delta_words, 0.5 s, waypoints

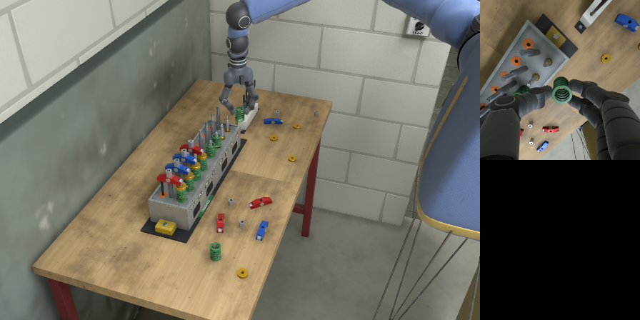R 0 954 1610, 2 100 -1, 94 -1 33, 25, tips 0 -23 176, 15 24 178, -15 24 178. Base. Camera 1162, 0 60 80, 100 0 0

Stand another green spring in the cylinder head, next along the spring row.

R left 65 up 11 near 31 tipaway 0 close 15t500509497i500493498m500493498 B500500500
